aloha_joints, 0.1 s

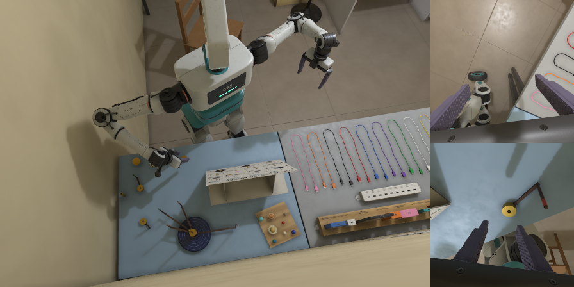R joints 102 115 -126 135 -83 76 -94, 168 -313 87, -16 44 -88, -93 -36 -1, 55. L joints 117 108 -90 128 -80 115 -58, 239 460 266, 0 0 -100, 99 17 0, 128. Torso joints 365. Base. Camera 728 -380 1395, -37 18 -91, 54 84 -5
[2.042, 1.885, -1.574, 2.226, -1.401, 2.011, -1.018, 1.00, 1.773, 2.007, -2.194, 2.359, -1.449, 1.325, -1.640, 0.43, 0.365, 0.000, 0.000, 0.000]

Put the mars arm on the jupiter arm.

[2.042, 1.884, -1.575, 2.226, -1.401, 2.010, -1.017, 1.00, 1.669, 1.943, -2.234, 2.304, -1.416, 1.227, -1.756, 0.43, 0.365, 0.000, 0.000, 0.000]
